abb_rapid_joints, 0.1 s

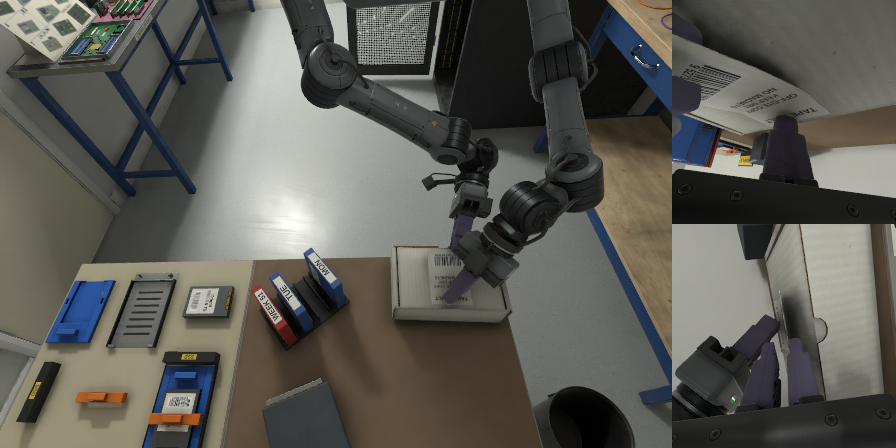R joints 62 -9 -109 63 -13 -92 34, 587 79 92, 90 -31 -30, -31 2 -95, 13. L joints 46 10 -29 54 -56 -31 28, 687 49 84, 39 -52 -76, 80 60 0, 0. Torso joints 509. Base. Camera 940 -117 710, -56 -7 -82, 0 100 -9
T_ROB_R: MoveAbsJ [61.8,-8.7,-109.3,63.3,-12.7,-91.6,34.1], vmax, fine, tool0;
T_ROB_R: g_MoveTo 13.3;
T_ROB_L: MoveAbsJ [46.1,10.5,-29.1,54.5,-56.2,-31.4,28.2], vmax, fine, tool0;
T_ROB_L: g_MoveTo 0.0;
Set_torso [509.0];
Set_base [0.0,0.0,0.0];

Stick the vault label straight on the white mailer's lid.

T_ROB_R: MoveAbsJ [61.2,-7.8,-108.7,68.4,-13.0,-96.3,34.0], vmax, fine, tool0;
T_ROB_L: MoveAbsJ [46.0,10.4,-29.2,54.3,-56.0,-31.4,28.0], vmax, fine, tool0;
T_ROB_L: g_MoveTo 0.3;
Set_base [0.0,-0.1,0.0];
